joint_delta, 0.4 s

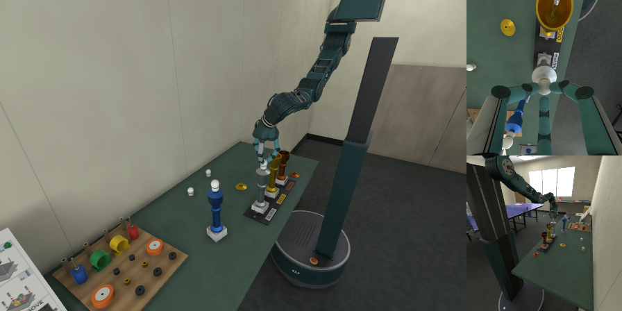R joints -88 56 41 -39 -108 -79, 163 542 274, -1 0 -100, -93 37 0, 21, tips 0 -19 150, 17 10 151, -16 9 152. Torso joints 839. Base. Camera -158 1252 697, 48 -74 -47, -83 -55 1

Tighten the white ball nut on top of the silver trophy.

R506355800554680025501t500499502i500500501m499501501 B500500500
